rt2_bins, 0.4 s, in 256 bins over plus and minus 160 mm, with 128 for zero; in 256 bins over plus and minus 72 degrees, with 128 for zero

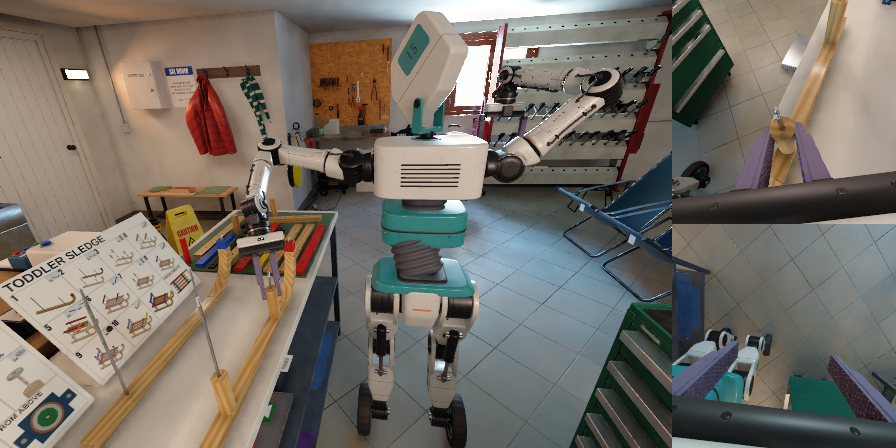R 320 -300 366, 0 0 -100, 0 -100 0, 128. L -320 429 97, -55 -32 -77, -50 87 0, 29. Base. Camera -974 122 602, 90 16 -40, 16 -99 -4

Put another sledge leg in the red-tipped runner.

0 128 128 128 128 128 128 0 128 128 128 128 128 128 160 128 128 128
